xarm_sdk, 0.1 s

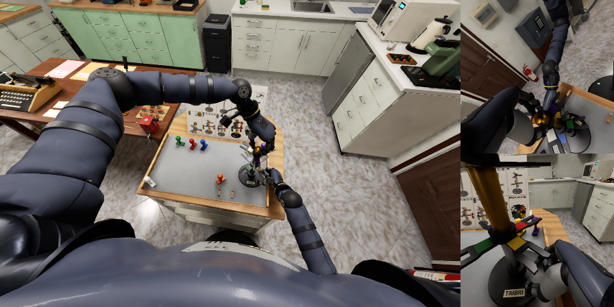R 444 -93 29, 22 58 -78, 94 -34 1, 22, tips 18 21 124, 16 72 125, 6 44 73, -10 41 65, -21 40 59. L 459 -51 239, 0 -1 -100, 43 90 -1, 23, tips 16 -26 124, 24 -67 125, 6 -62 125, -10 -43 56, -22 -42 51. Base. Head 8 57. Camera 118 10 716, 54 8 -84, 14 -99 0
right.set_servo_cartesian([443.9, -93.0, 28.8, 179.1, -38.5, 70.6])
right.set_gripper_position(196)
right.move_thumb(17.8, 20.8, 124.4)
right.move_index(15.9, 72.2, 125.3)
right.move_middle(6.1, 43.7, 72.5)
right.move_ring(-9.9, 40.6, 65.0)
right.move_little(-21.0, 39.6, 58.7)
left.set_servo_cartesian([458.7, -51.4, 239.4, -179.5, 0.2, 154.5])
left.set_gripper_position(203)
left.move_thumb(16.4, -26.5, 124.4)
left.move_index(23.8, -67.0, 125.5)
left.move_middle(5.5, -61.8, 125.3)
left.move_ring(-10.0, -42.7, 55.7)
left.move_little(-21.7, -42.0, 51.0)
base.move(0.0, 0.0, 0.0)
head.move(8.0, 57.2)

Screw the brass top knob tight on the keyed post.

right.set_servo_cartesian([442.0, -93.3, 21.8, 179.9, -38.0, 70.2])
right.set_gripper_position(213)
right.move_thumb(15.2, 19.9, 124.3)
right.move_index(14.9, 73.7, 125.2)
right.move_middle(6.1, 43.7, 72.7)
right.move_ring(-10.0, 40.6, 64.3)
right.move_little(-21.0, 39.7, 58.3)
left.set_servo_cartesian([458.9, -51.1, 239.0, -179.5, 0.1, 154.3])
left.set_gripper_position(253)
left.move_thumb(16.4, -23.5, 124.4)
left.move_index(23.8, -71.0, 125.5)
left.move_middle(5.5, -65.8, 125.3)
left.move_ring(-10.3, -42.3, 55.8)
left.move_little(-21.3, -41.6, 51.3)
